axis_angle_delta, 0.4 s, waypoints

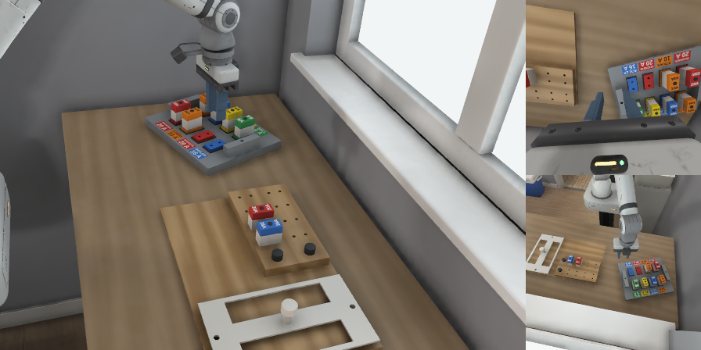R 618 244 163, 1 0 -100, -22 98 0, 35. Camera 309 -837 776, 31 76 -57, 94 -32 7

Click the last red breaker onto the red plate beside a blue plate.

position: 1.7 -14.8 -2.5; rotation: 0.00 0.01 -1.00 7.2
